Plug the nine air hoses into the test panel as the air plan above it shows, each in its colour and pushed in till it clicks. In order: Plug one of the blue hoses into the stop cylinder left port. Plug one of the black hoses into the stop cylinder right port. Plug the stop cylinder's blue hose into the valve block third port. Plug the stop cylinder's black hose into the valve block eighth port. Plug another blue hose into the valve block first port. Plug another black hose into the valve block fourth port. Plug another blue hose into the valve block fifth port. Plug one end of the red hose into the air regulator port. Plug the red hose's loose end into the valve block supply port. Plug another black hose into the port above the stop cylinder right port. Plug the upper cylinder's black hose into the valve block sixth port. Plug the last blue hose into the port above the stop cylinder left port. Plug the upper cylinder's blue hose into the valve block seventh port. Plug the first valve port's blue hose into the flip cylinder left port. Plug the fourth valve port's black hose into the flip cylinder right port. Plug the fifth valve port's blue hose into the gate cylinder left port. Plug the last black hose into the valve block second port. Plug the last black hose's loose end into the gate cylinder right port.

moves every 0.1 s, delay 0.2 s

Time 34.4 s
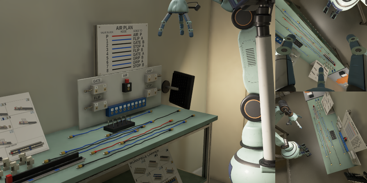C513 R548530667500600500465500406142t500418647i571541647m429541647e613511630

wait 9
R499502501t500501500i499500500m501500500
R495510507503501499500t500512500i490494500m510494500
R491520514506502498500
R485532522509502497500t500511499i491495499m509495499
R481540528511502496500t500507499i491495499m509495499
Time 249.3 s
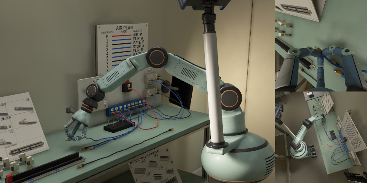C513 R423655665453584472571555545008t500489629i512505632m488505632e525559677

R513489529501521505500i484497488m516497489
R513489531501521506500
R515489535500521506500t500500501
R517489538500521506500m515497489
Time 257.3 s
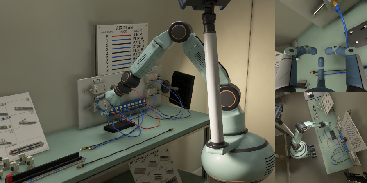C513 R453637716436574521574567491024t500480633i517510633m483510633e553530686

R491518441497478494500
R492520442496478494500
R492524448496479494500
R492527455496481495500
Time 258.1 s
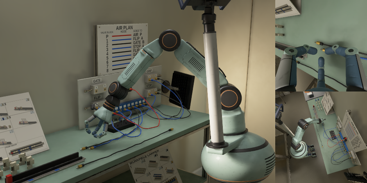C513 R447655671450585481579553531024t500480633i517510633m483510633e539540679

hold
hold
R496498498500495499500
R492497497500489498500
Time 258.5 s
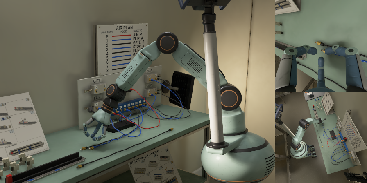C513 R446657670451585480579553533024t500480633i517510633m483510633e537542679

R490496496501485496500
R488495496502482495500
R488495495504482494500
R489496495506484494500
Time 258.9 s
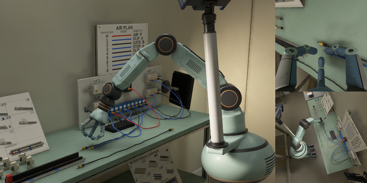C513 R443656669457587474575550544024t500480633i517510633m483510633e535545679

R491497496505488495500
R494498498504492496500
R497499499502496498500
hold
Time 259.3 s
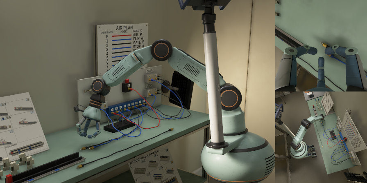C513 R439654667472592472566540564024t500480633i517510633m483510633e530551678

hold
hold
R497509497
R495519493500499500500
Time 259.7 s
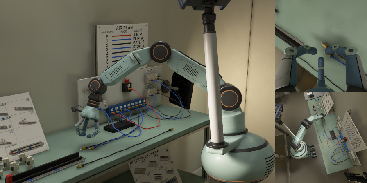C513 R438654667474593473565537567024t500480633i517510633m483510633e529553678

R493526491
R493527492
R495521495
R497513498500500501500
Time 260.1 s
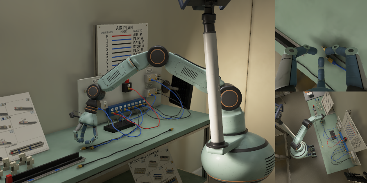C513 R436662664475593472564537567024t500480633i517510633m483510633e526558677

R496506503
R494502508498500502500
R491500513497500503500
R489499517496500504500
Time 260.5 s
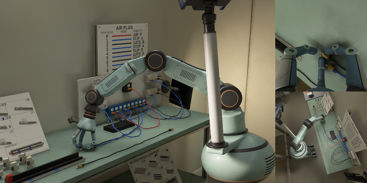C513 R434667664474592472564538567024t500480633i517510633m483510633e523563676

R492499519495500505500
R496499520494500506500
R499499516494500506500
R500500511495500504500
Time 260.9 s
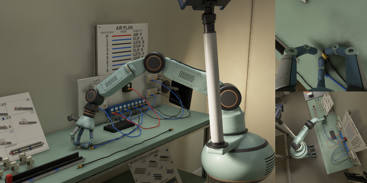C513 R430667671468589466561546564024t500480633i517510633m483510633e523566681

R503500505498500502500
R505500500
R504500498
hold
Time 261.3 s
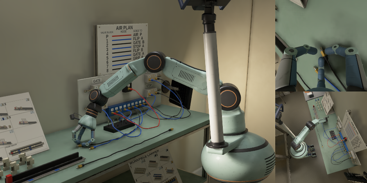C513 R431666675464585461558553562024t500480633i517510633m483510633e524566686

R500500500
hold
R500500500500501500500
R502502501500506500500
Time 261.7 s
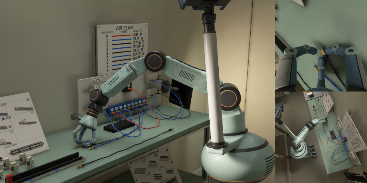C513 R431667675464585462558553562024t500480633i517510633m483510633e524564686

R504504501500512500500
R505504501500514500500
R505504502500514500500
R504504502500514500500
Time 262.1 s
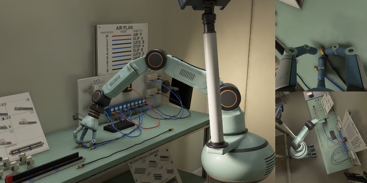C513 R432668675460585466565553554024t500480633i517510633m483510633e525562685

R504504502500513500500t500505500i495497500m504497500
R503504501500508500500i495498500
R501504500i495499500m504498500
R500505499t500499500i495499500m505498500
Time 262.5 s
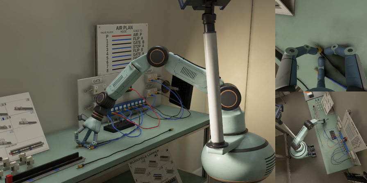C513 R434669676454585474574553541018t500482633i515507633m485508632e527559683

Ri497500500
R500506499t500500499i499501500m501501500
R499505499t500504498i495500497m504500497
R500501499
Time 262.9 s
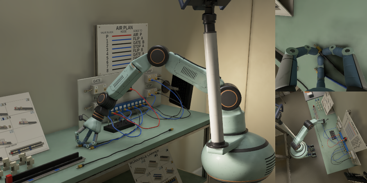C513 R434669676453585475575553540013t500482633i512505633m488505633e527558683

R501495500m504500498
R502487501i494499497m504499498
R504481503500500500500t500502499i494498496m505498497
R505481503t500502499i493498496m506498496
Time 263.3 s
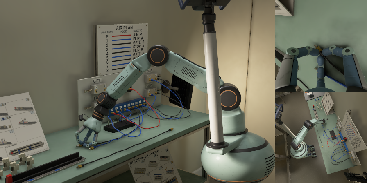C513 R434668676453585475575553540011t500486631i512505632m488505632e527557683

R504484502t500502499i493497495m507498496
R502490502t500502499i492497495m508498495
Rt500502499i491497494m509497494
R500500500t500502499i490497493m510497494
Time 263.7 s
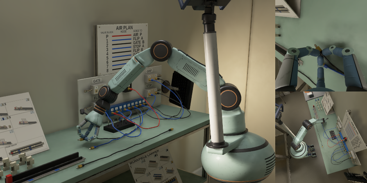C513 R436660677453585475575553540010t500487630i512505632m488505632e531552683

Rt500502499m510497493
Rt500503499i488496492m511497493
Rm512496492
Rt500504499i487495491
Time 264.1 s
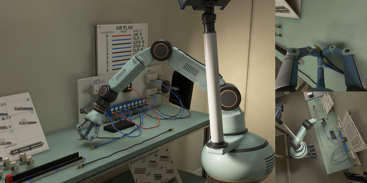C513 R436660677453585475575553540009t500488630i512505632m488505632e531551683

R502497506501504501500t500504498i486495490m513496491
R505493514503509502500
R509487523505515503500
R512484530507519505500
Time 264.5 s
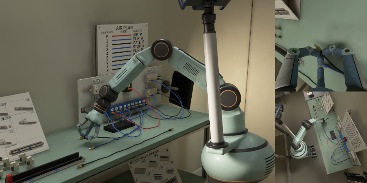C513 R437659679452585478576553537009t500488630i512505632m488505632e532551683

R514482535507521507500
R515481540506522508500
R518480544506522508500
R521480547506521509500
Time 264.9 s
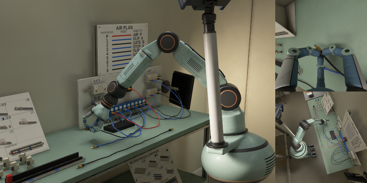C513 R442652693441581500579558520009t500488630i512505632m488505632e539542683

R524480548505518509500
R524481548504516509500
R525483551503516507500
R525486552503515506500
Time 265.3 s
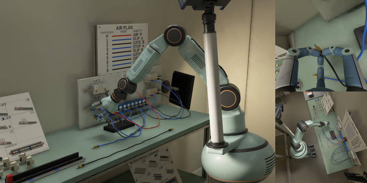C513 R450642714434572524574567502009t500488630i512505632m488505632e547534685

R524490553504514506500i486496489m514497490
R523494554504514506500
R522499553503514505500
R518503551503514505500t500503499i485496489
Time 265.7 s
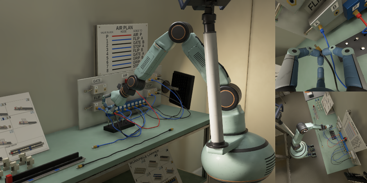C513 R461636737435564541566574490009t500488630i512505632m488505632e554531690

R508513540503511503500
R497523527502507502500
R491522515501503502500
R491512509501502502500
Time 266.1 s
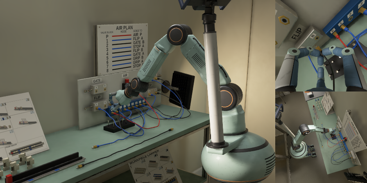C513 R467639756439558554559579482009t500488630i512505632m488505632e553534697

R494503504
R498501501
hold
hold
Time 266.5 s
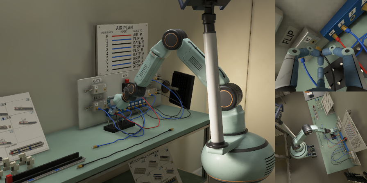C513 R463644760439556556557580481009t500488630i512505632m488505632e548540700

hold
R498499502500499500500
R496498504500498500500
R494499506t500502500m515497490
R493500506
R494499504
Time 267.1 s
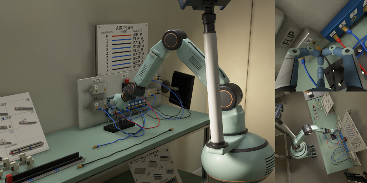C513 R462644761439556555557580482009t500488630i512505632m488505632e548540701

R496498502
R496496501
R495494501
R495494502
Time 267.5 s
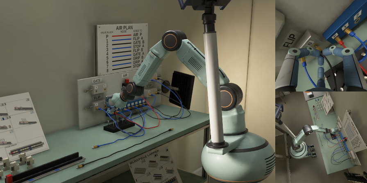C513 R461643763439557555557580482009t500489630i512506632m489506632e547541701

R495495502m515497490
hold
Rt500503496i488493491m512494491
hold
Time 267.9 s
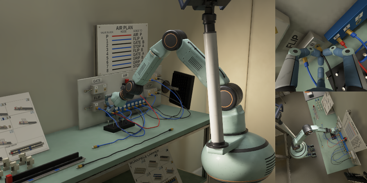C513 R460642763439557555557580482008t500490631i511507632m488506632e547541701

Rt500503497
Rt500501499
Rt500502499i487493490m514496490
R497499503t500506496i481489484m520492484
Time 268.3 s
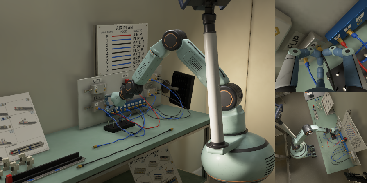C513 R459641763439557555557580482007t500491628i511506632m488504632e547541701

R496499504t500507496i480489483m521492483
R493498506i480489482m521492482
R490499508m522492482
R488499510t500505498i480487482
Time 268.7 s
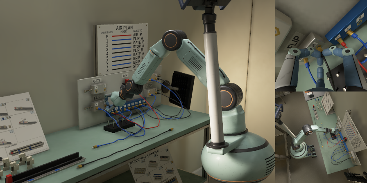C513 R459641763439557555557580482007t500491628i511506632m488504632e547541701

R487499511t500505498i480487483m521491483
R489500509i481486483m521491482
R490499508
R494499504
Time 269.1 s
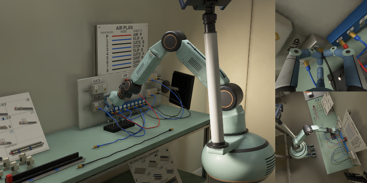C513 R457641765439557555558579481006t500494625i510509631m488504631e546542702

R499499500
R501499498
hold
hold
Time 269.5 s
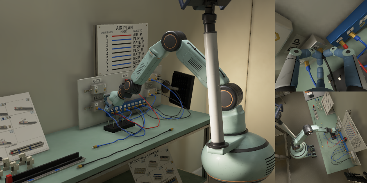C513 R457641765439557555557580482006t500494625i510509631m488503632e547542702

R500500500
hold
hold
hold
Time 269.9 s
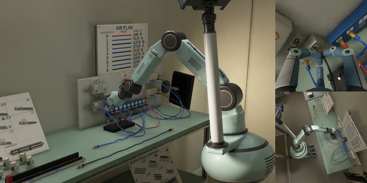C513 R458641765439556555557580482006t500493626i510508632m488502632e547542702

Rt500505497i482488483m520492482
R500499499t500503499i490494493m511497493
Rt500499500i499500500m500501500
R499499499t500498500i502501500m498501500
Rt500495501i504502500m496502500
Rt500493503i505502500m494505500
Rt500492504i505502500m496506500
Rt500493504i504501500m498505500
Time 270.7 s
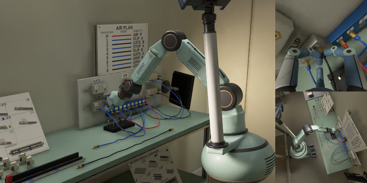C513 R458641764438556555557580482012t500490627i513509632m485503633e547541702

Rt500494505i502500501m500503500
Rt500495504
R500500500i500499500m501501500
R502497498500499498500t500495503
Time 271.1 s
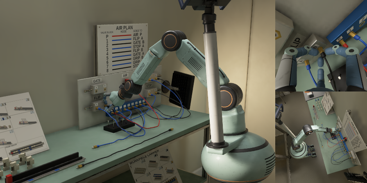C513 R458641764438556555557580482022t500483631i517510633m482509633e547541701

R505492496500497495500
R510487486499493492500t500499500
R514482475498489490500t500502499
R513485463497486489500
